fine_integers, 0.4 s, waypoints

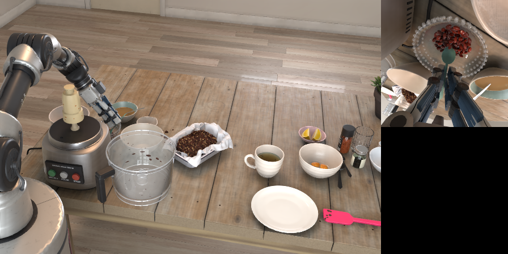R 504 409 837, 41 -37 -83, 52 85 -12, 9. Camera -37 -861 1731, 47 68 -56, 83 -56 3
50355,40881,83734,6558,25113,-3573,905

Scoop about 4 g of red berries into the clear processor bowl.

49339,41423,83201,6983,26357,-3274,0
